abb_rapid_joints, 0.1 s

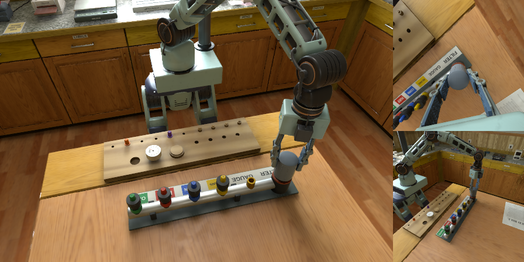R joints -31 43 -21 72 15 68 -145, 598 189 130, 0 0 -100, 42 91 0, 51. Torso joints 352. Base. Camera 976 -139 694, -69 15 -71, 23 97 -2
MoveAbsJ [-30.5,42.6,-20.5,71.8,14.6,68.0,-145.4], vmax, fine, tool0;
g_MoveTo 51.1;
Set_torso [351.6];
Set_base [0.0,0.0,0.0];

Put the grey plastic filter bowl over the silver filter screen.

MoveAbsJ [-30.5,42.8,-20.3,72.6,14.6,67.0,-145.4], vmax, fine, tool0;
g_MoveTo 43.6;
